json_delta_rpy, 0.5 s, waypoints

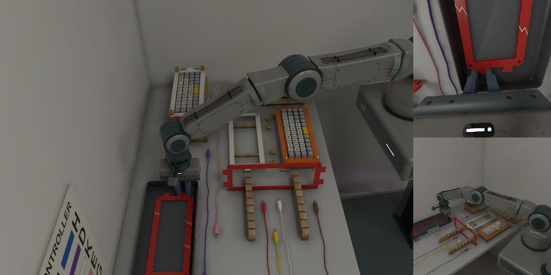R 772 108 17, 0 -1 -100, 99 -15 0, 17. Base. Camera 739 930 980, -4 -73 -68, -99 12 -7

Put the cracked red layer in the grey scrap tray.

{"arm": {"position": {"x": 0.0, "y": 0.1, "z": -2.7}, "grip": 0.25}}
